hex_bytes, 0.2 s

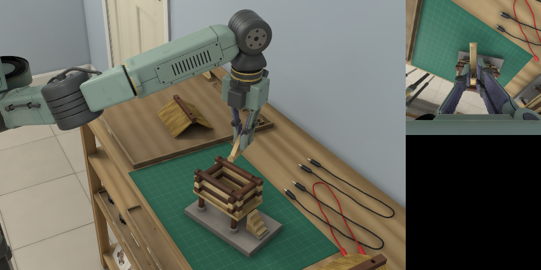R 93 599 871, 0 100 0, 84 0 -54, 9. Base. Camera 779, 1 56 83, 100 -1 0

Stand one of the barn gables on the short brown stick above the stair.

63694B7D080980592FFF7800800800
